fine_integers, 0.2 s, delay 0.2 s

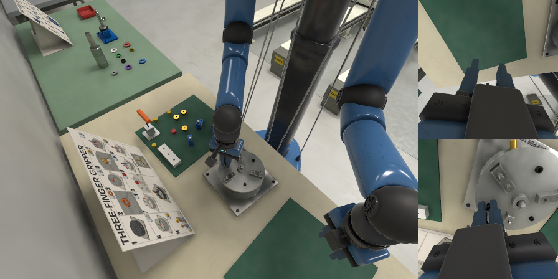R 452 72 100, 0 0 -100, -40 92 0, 9. L 490 426 223, 0 0 -100, -48 -88 0, 35. Base. Camera 730 320 763, -37 -44 -82, -72 69 -5
45241,7167,9974,6448,-30732,-65,888,48963,42619,22292,30412,-7822,22,3454,0,0,0

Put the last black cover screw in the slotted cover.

45252,7164,9479,6450,-30738,-70,615,48963,42606,22296,30414,-7822,21,3454,0,-11,-2
